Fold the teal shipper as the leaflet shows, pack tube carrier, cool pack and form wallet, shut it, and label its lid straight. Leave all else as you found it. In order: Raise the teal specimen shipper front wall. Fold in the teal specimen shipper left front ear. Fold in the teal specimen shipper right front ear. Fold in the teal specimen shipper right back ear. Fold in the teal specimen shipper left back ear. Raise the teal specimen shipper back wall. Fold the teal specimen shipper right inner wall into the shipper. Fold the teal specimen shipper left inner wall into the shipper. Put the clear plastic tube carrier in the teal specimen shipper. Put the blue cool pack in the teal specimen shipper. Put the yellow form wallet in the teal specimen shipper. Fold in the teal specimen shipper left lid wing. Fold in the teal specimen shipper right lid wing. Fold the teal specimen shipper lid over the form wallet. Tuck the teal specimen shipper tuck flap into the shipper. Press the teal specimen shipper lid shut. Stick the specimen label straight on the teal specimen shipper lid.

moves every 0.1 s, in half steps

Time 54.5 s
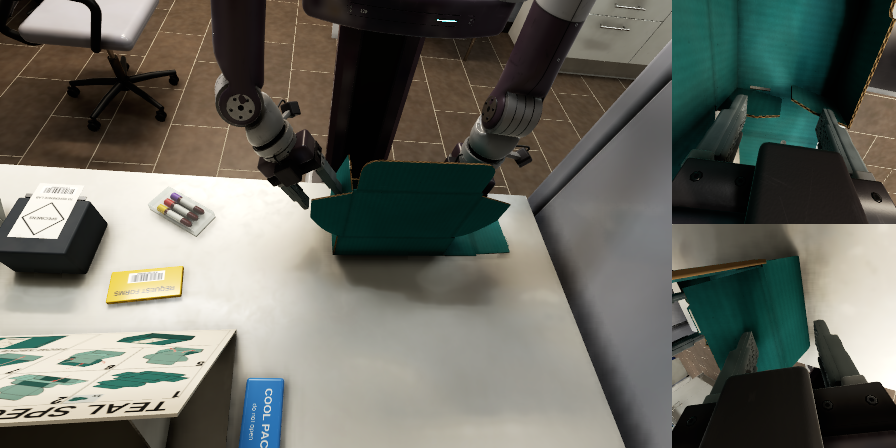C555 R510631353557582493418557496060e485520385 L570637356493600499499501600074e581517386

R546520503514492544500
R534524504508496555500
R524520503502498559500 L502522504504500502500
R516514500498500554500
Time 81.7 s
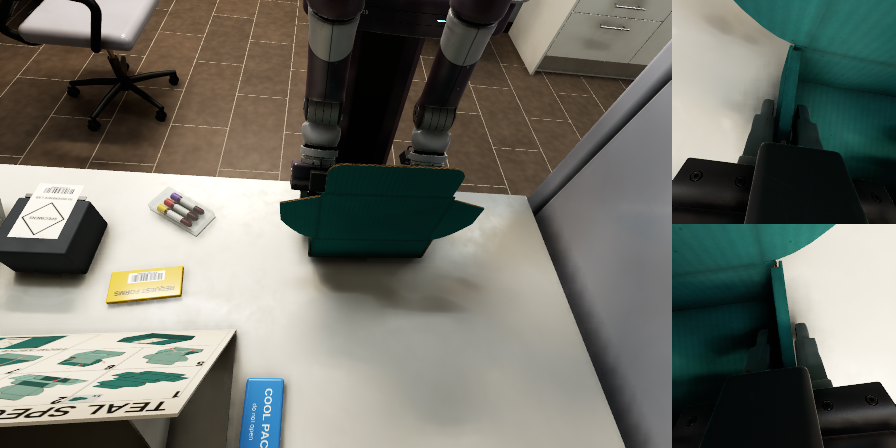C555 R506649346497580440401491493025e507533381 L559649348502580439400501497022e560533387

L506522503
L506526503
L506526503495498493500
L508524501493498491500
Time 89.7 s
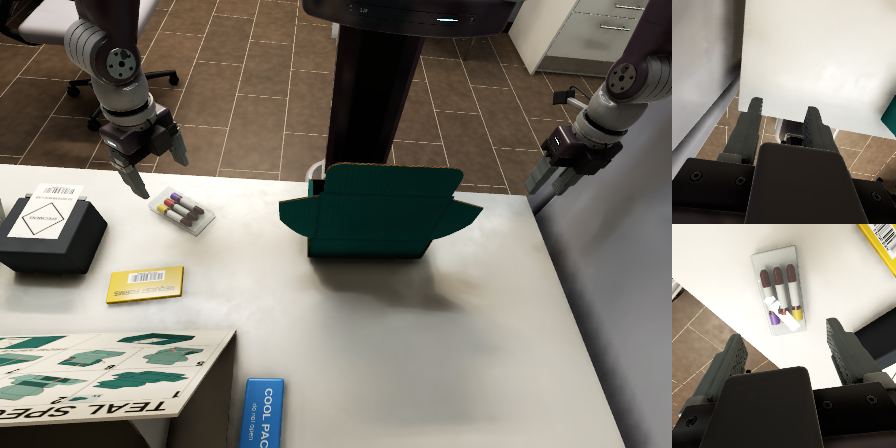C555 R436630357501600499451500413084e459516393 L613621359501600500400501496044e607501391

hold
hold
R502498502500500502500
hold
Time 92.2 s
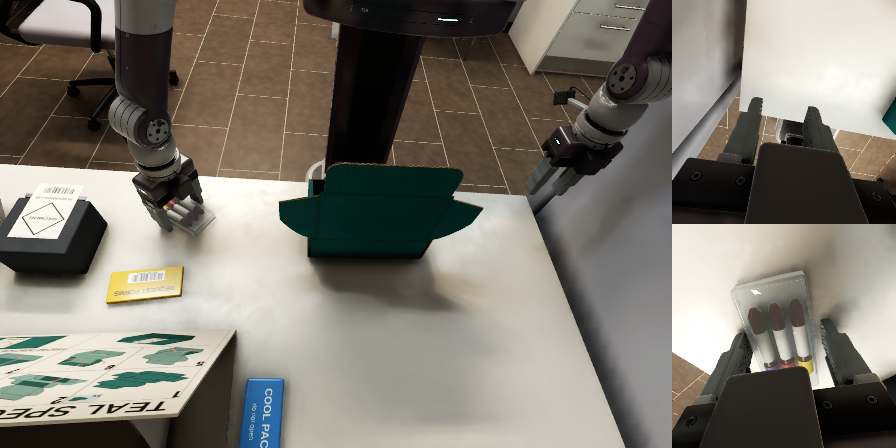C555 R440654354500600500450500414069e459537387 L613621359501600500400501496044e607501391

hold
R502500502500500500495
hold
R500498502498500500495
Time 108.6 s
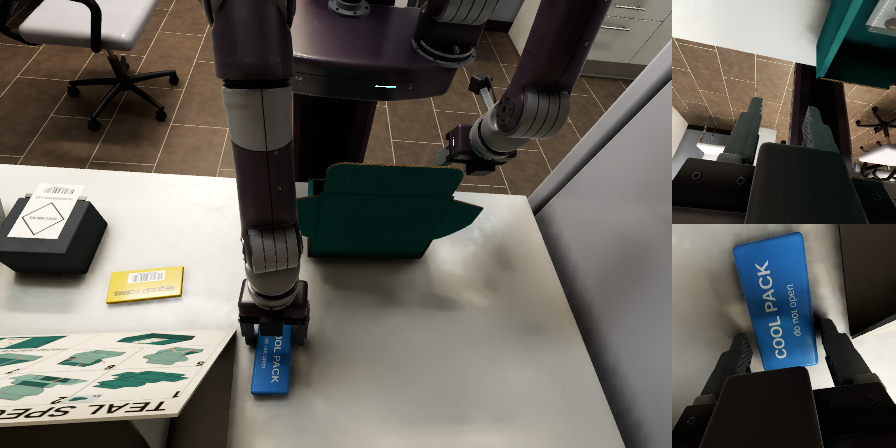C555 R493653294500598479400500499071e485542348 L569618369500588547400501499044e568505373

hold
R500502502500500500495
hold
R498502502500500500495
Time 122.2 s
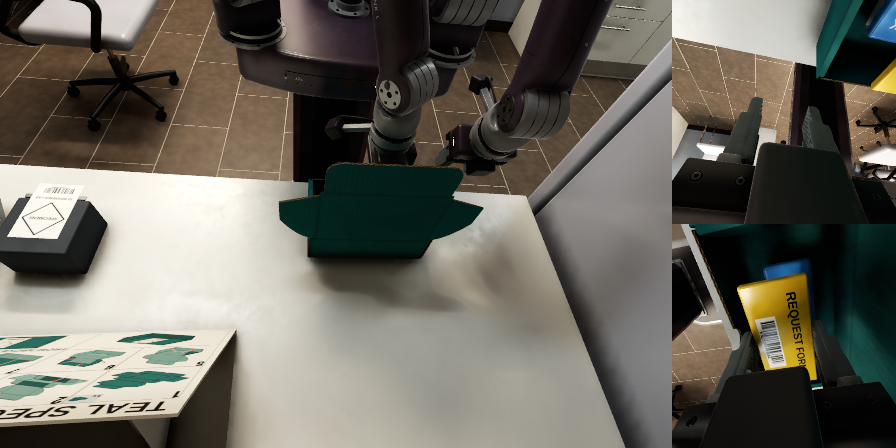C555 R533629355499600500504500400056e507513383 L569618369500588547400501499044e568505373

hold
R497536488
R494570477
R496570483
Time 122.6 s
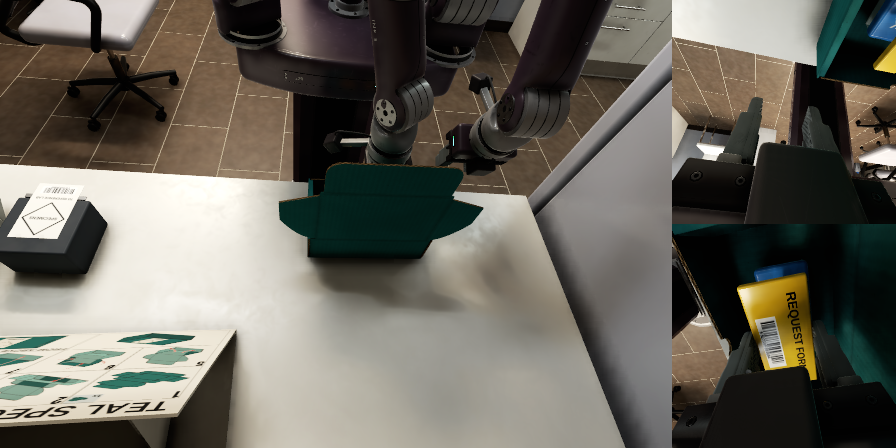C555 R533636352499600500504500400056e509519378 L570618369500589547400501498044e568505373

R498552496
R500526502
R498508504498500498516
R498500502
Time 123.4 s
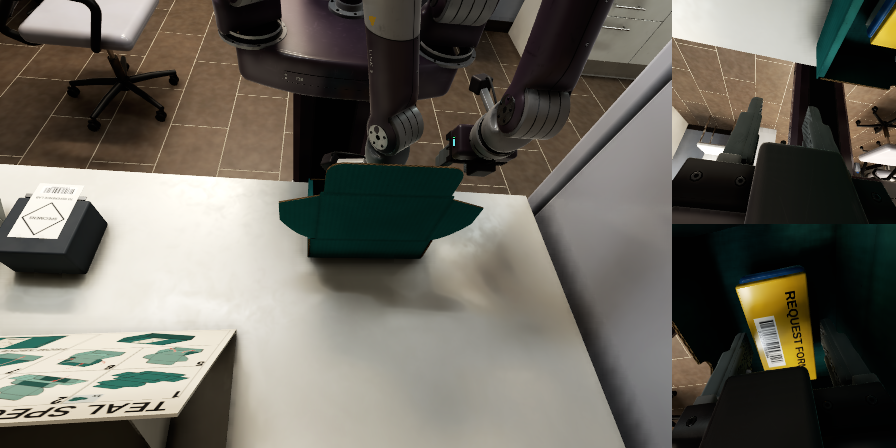C555 R533644351500600500504500400072e511524376 L570618369500588547400501499044e568505373

R499448514
R499408524
R498432520 L495496506
R497476508 L495496510500502502500
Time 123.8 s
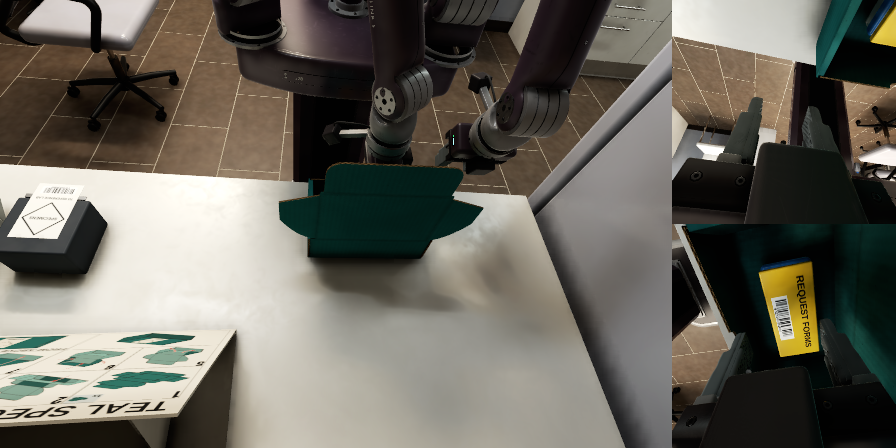C555 R533631355500600499504499400072e508514382 L569618369500589547400501499044e568505373

hold
R500498500
hold
hold
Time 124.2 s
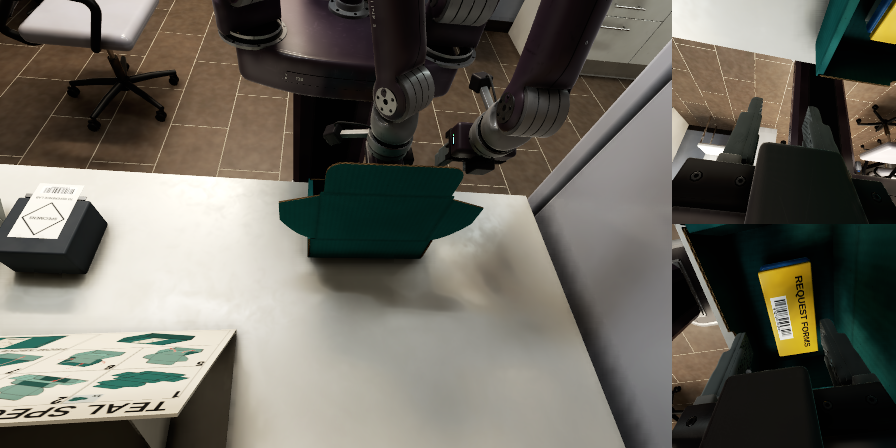C555 R533631354500600500504500400072e507514382 L569618369499588547400500499044e568505373

hold
hold
R498500502 L496498500
hold
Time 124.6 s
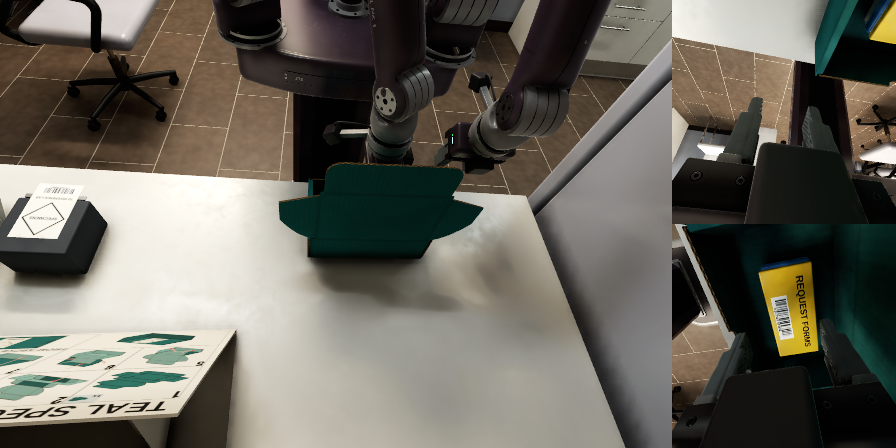C555 R533631354500600500504500400072e507514382 L569618369499588547400500499044e568505373

hold
R498498502
hold
L498498502
hold
R498500502e505498494 L498500502e500500496
Re507496491 Le501496488
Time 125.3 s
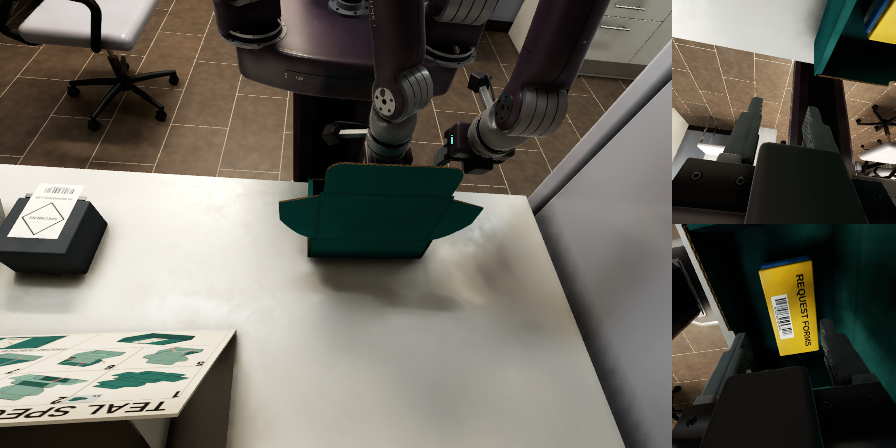C555 R532631354500600500504500400072e508514381 L569618369499588547400500499044e568504373

Re509494489 Le500492482
Re511492487 Le500492478
R500500502e511492487 Le500492478
Re511492487 Le502492480
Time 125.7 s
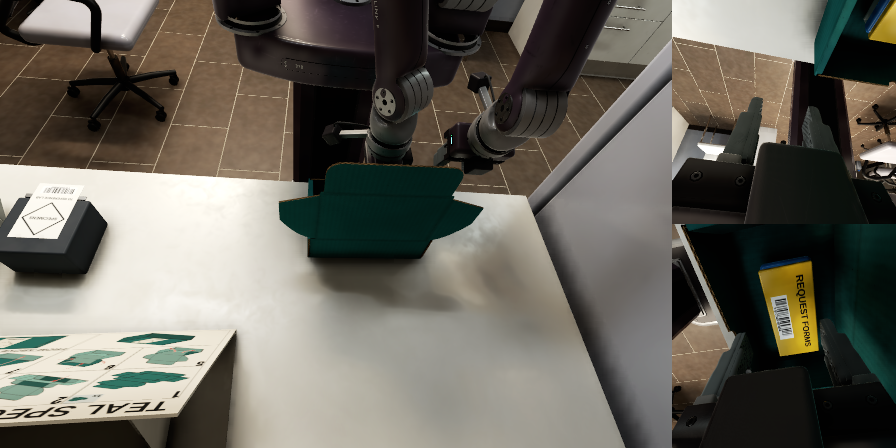C555 R533631354500600500504500400072e510512379 L569618369499588547400500499044e568503369

Re509492489 Le502492482
Re507494491 Le502494484
R498498502e507494491 Le501494486
Re507494493 Le501494486
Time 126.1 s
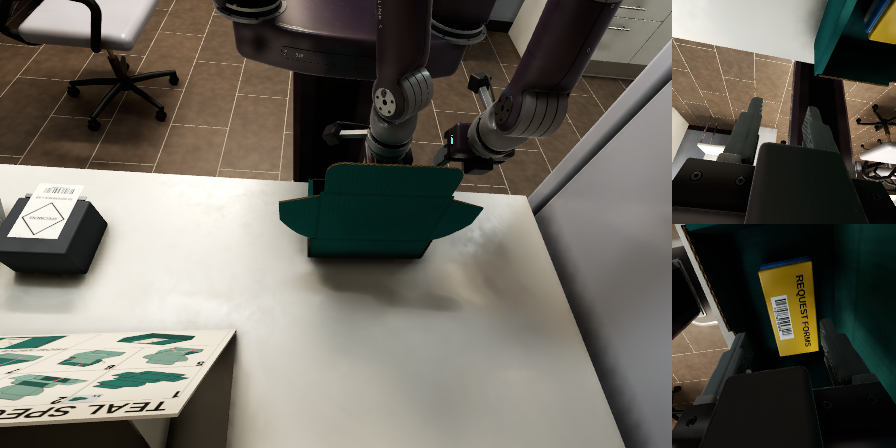C555 R533631354500600500504500400072e512511377 L569618369499588547400500499044e568501365

Re507494493 Le501494486
R498496502e507494493 Le501494488
Re505494494 L500496502e501494490
Re505496494 Le501496490
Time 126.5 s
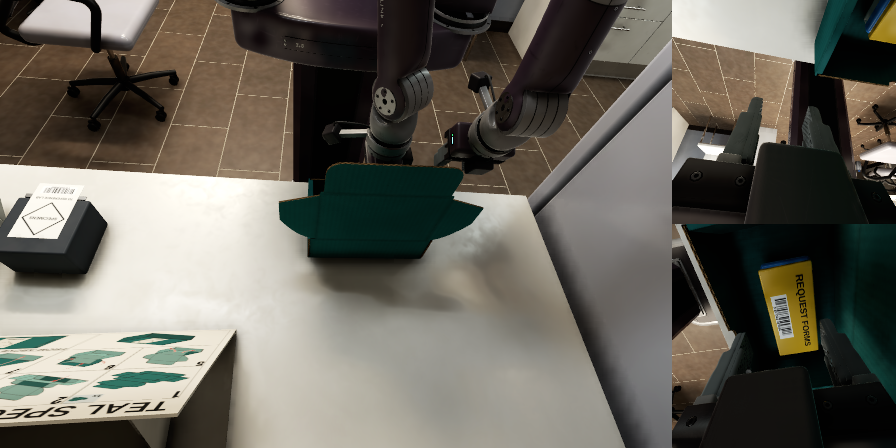C555 R533631354500600500504500400072e513509375 L569618369499588547400500499044e568500362

Re504498496 Le501498492
hold
hold
L498498502
hold
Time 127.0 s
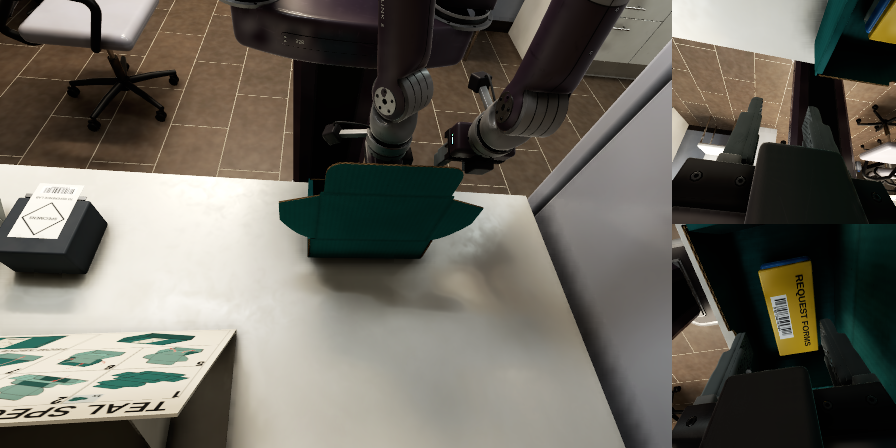C555 R533631354500600500504500400072e514509375 L569618369499588547400500499044e568500361

B497501501
B487506502
B472512505
B460517507
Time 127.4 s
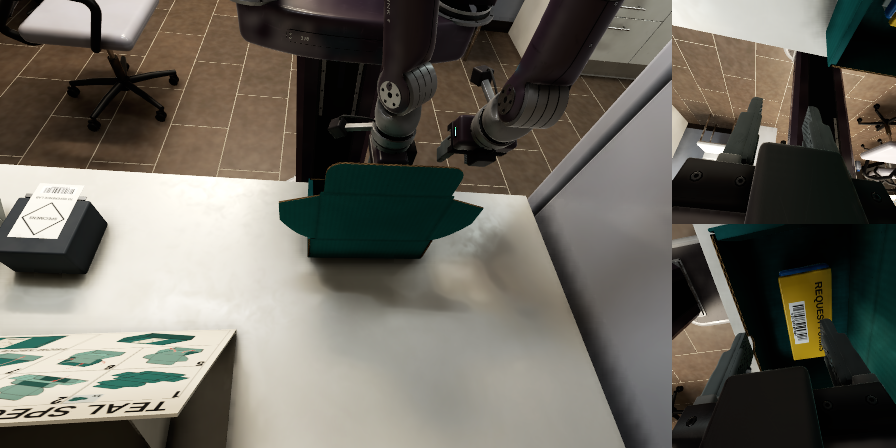C555 R536631362500600500505500400072e517509381 L572618377499588547400500498044e571499368

B455519508
B457519508
B465515506
B479509503
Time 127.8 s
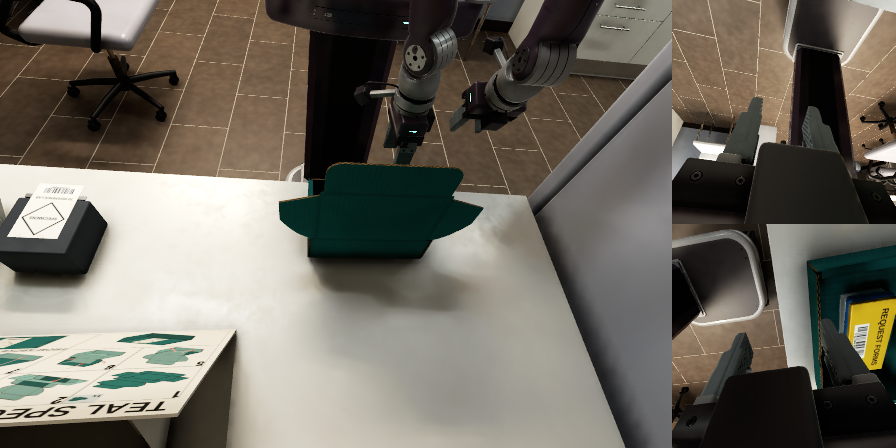C555 R546631382500600499507499400072e526509399 L582618398498589546400499496044e580500387

hold
hold
hold
hold
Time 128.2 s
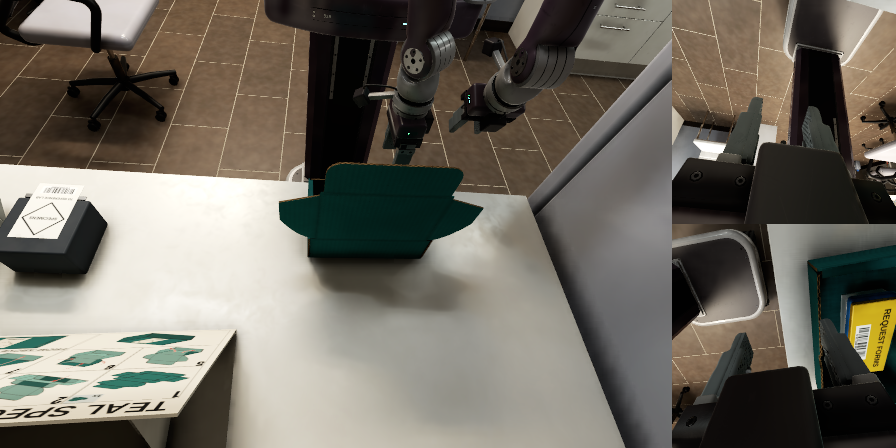C555 R545631380500600500507500400072e526509401 L581618396498588547400500496044e581500389

hold
hold
hold
hold
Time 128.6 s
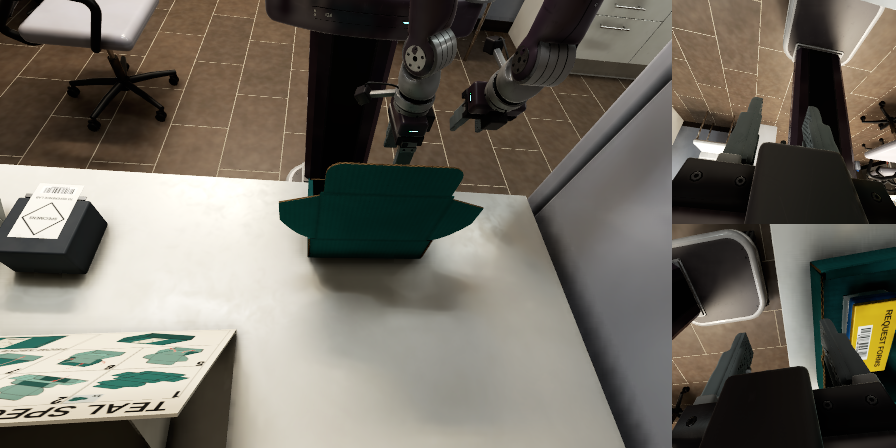C555 R546631381500600500507500400072e526509401 L582618397498588547400500496044e581500389

R457474483500500498500 L492488463491528505500
R417448469498502496493 L486478426483556512500
R403440464496502496500 L481474418478566516500
R405442462496502498494 L482474420478566516500
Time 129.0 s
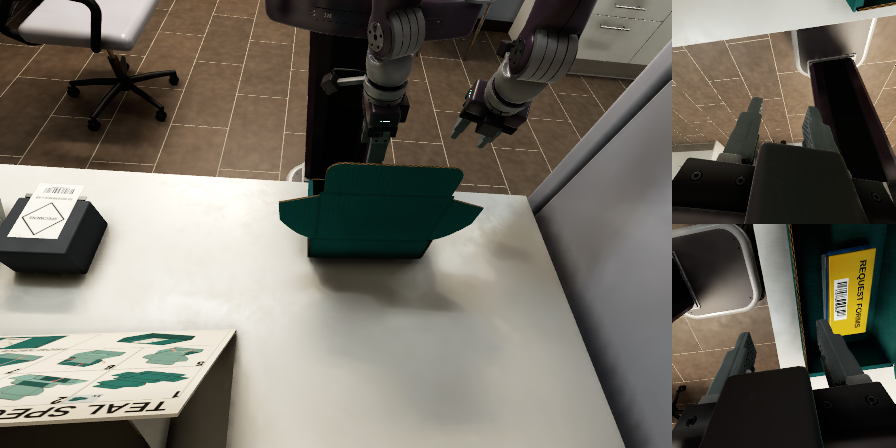C555 R529621374503600499506498400059e514501399 L579614382505594534407492536044e577497391

R410444454498502498500 L486472418478566516500
R415448445498502498493 L486474420478566516496
R418454435 L486474420478566516500
R423458428496500500495 L484474418476566516500
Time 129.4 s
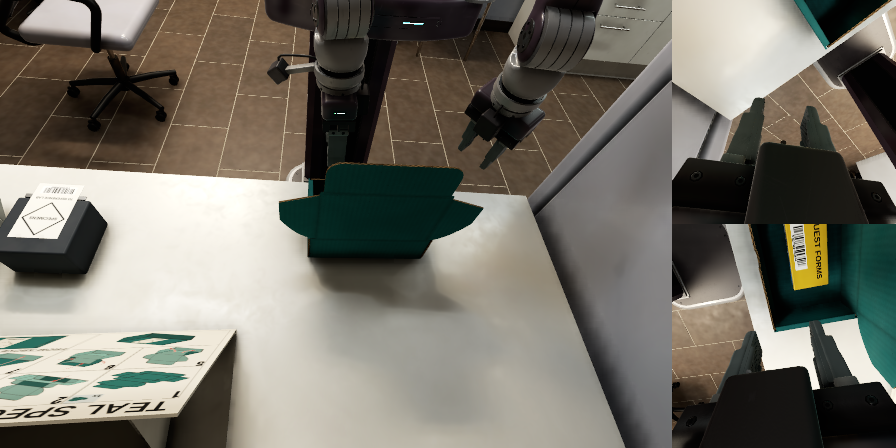C555 R511610361505600498505497400047e499493398 L576608364506599515438491578040e574493393

R426460420496500500500 L484474418476568516500
R428462418498502500494 L484472420478568516500
R428464416498502498500 L482472422478566516500
R434468421496502498495 L483474428478562516496
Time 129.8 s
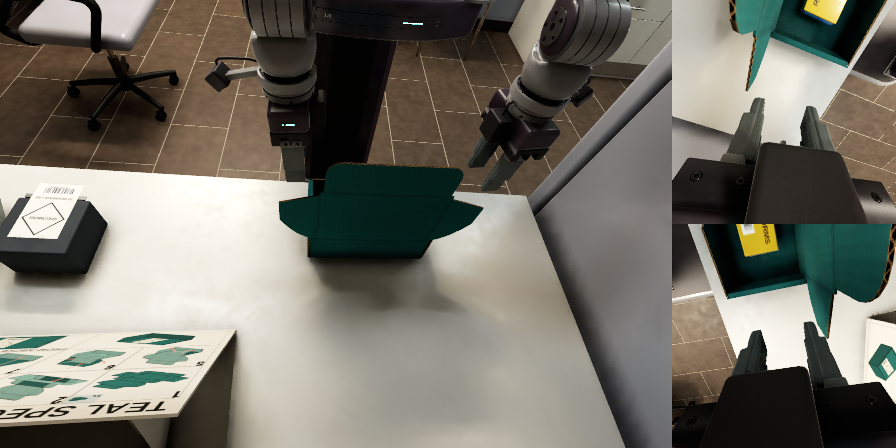C555 R496602343508600496504496400036e488494393 L572603346497600498485501599036e575493394

R459480451 L490482457487538509500
L497494488496512504500
R498496500
R502496502 L501498506
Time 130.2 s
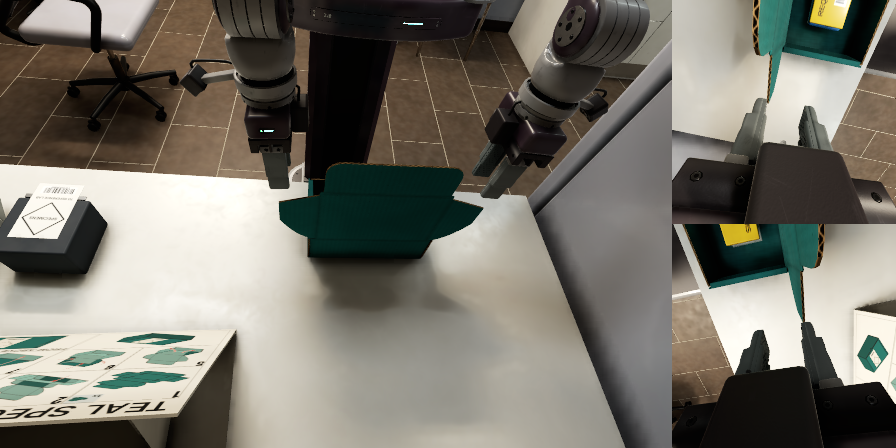C555 R492601339508600495504495400036e485495392 L571601342493600495496505600036e576493393

hold
hold
hold
hold
hold
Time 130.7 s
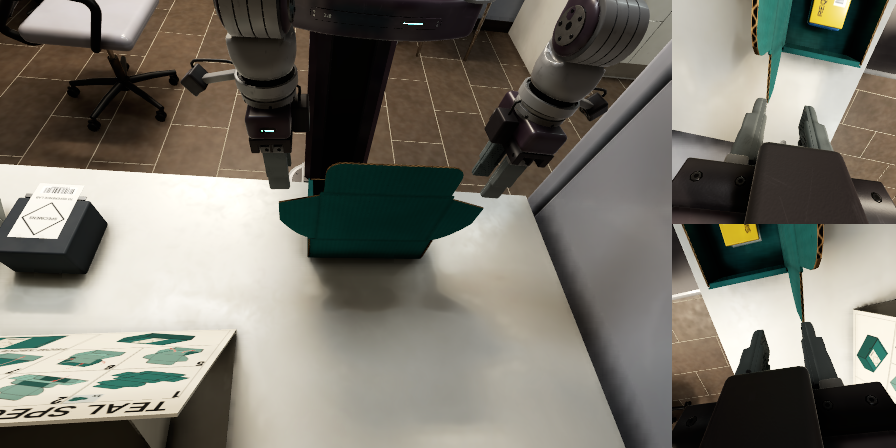C555 R493601339507600495504495400036e485495392 L571601342493600495496505600036e576493393

R502498502 L502498504
hold
hold
hold
R506524479510502501500 L496526479508496501500
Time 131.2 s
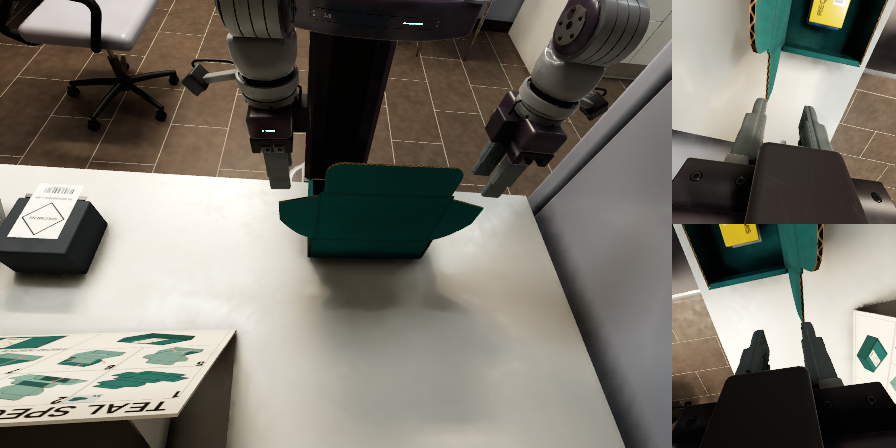C555 R493601339507600495504495400036e485495392 L571601342493600495496505600036e576493393

R513548457516504500496 L494552461516494500495
R510562465512502499500 L495564469512496499500
R503560488504500500492 L497558490504498500493
R499534506 L499530506
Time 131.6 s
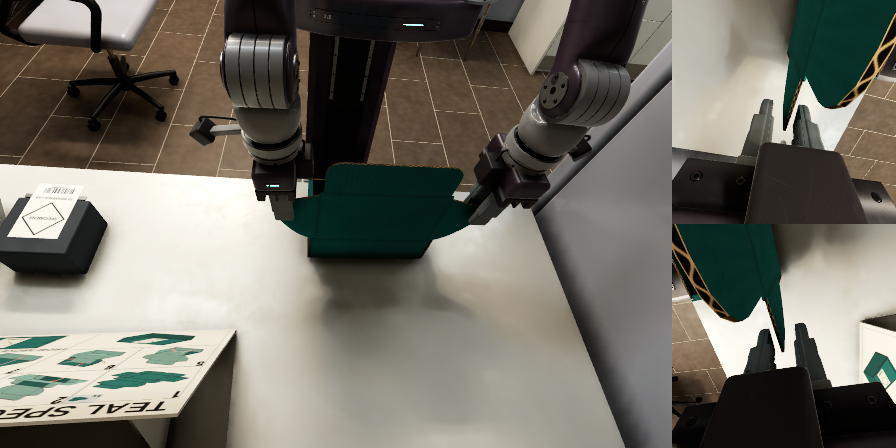C555 R495614332507600504502504400024e486508381 L570614336493600504492496600024e575506383

R499506510498500500476 L501506508498500500476
hold
hold
R500500498
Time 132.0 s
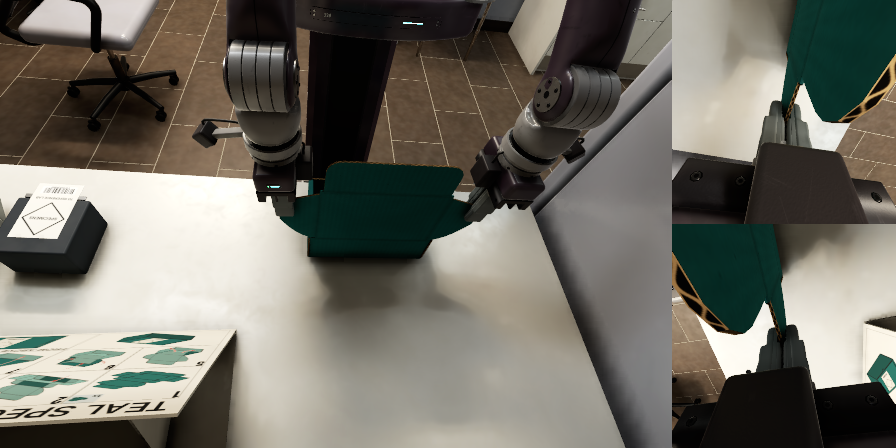C555 R495615333507600504502503400006e486508381 L570615337493600503492497600006e575507383

R502498502500506500500 L500498504500496500500
R502498516500532502500 L496498516500470500500
R505496529500558502500 L493498527500442500500
R511496533500568502500 L488498533500430498500
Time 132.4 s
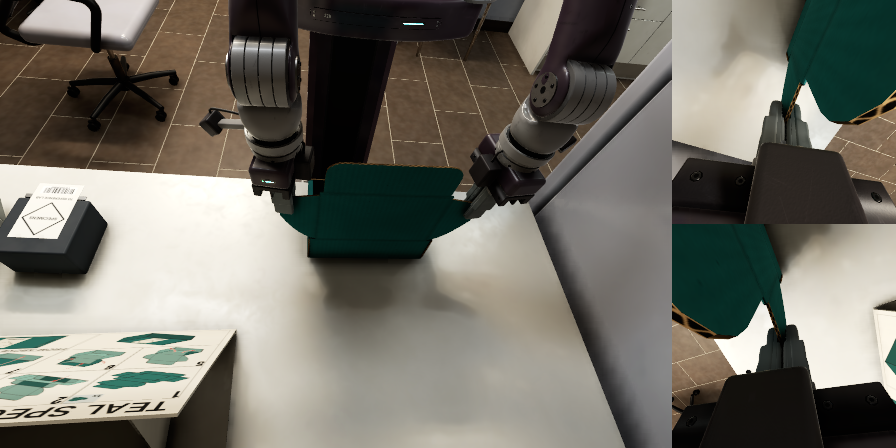C555 R495615335507600502479503402006e487506383 L570615339493600501470497595006e575504384

R515496532500572502500 L485498531500428498500
R519498530502572502500 L479498528500428498500
R523498527502572502500 L473498525500428498500
R526498525500572502500 L472498521500428500500
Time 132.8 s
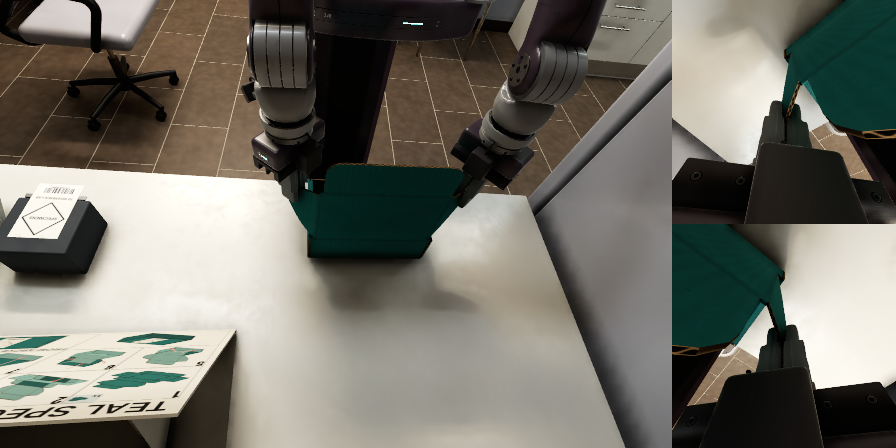C555 R498614341505600498431502427006e489502386 L566615345496600498425498566006e572501388

R528496521500572500500 L470498519500428500500
R530496517500572500500 L468498515502428500500
R531498513500572502500 L467498511500428500500
R531498509500570502500 L467498507500428498500
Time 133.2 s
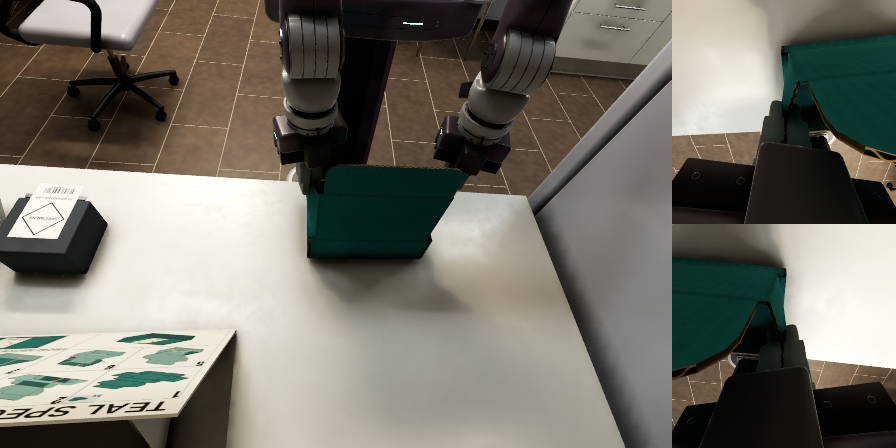C555 R504614345501600496403500474006e494501388 L560615348499600496401500517006e567499389

R531498507500566500500 L469498505500434498500
R520498504500540500500 L479498504500460500500
R508498503500512500500 L492498503500488502512
hold
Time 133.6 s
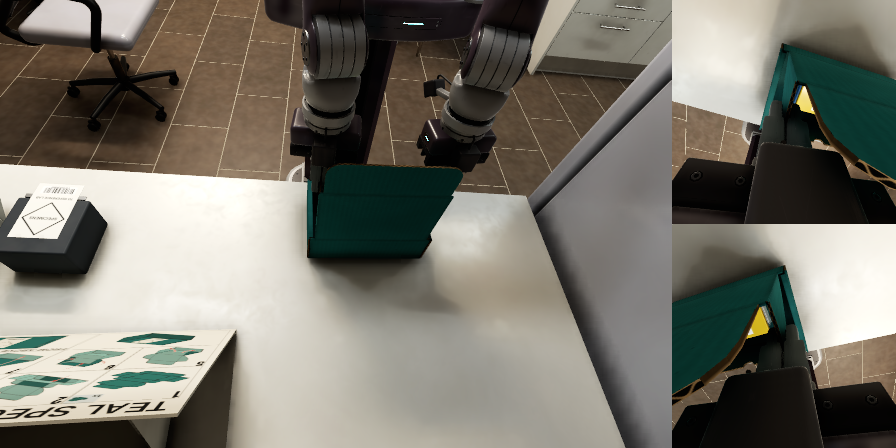C555 R508614346499600496400499506006e497501389 L556615348501600496401501485006e563500390

L500498502500500500500
hold
L500494502500502500500
L504464500500508500500
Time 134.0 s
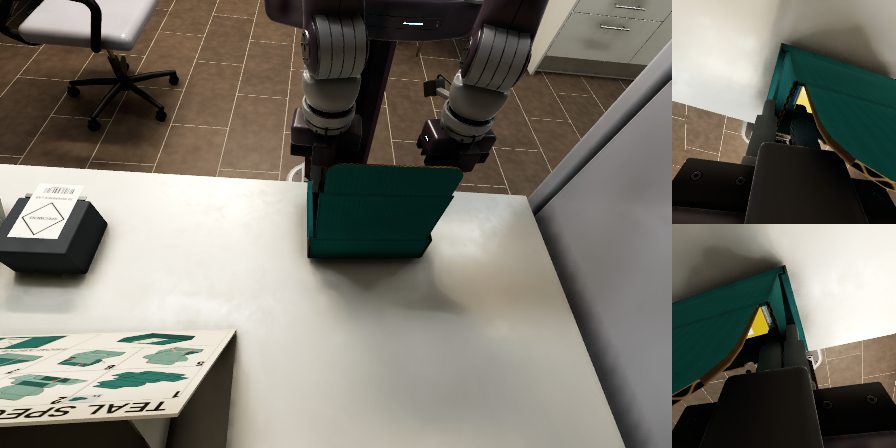C555 R508614346499600496400500506006e497501389 L556615348501600497401501485019e563500390

L510436499500508502506
L518448498505482511500
L526474497510452517504
L533488493514440520500
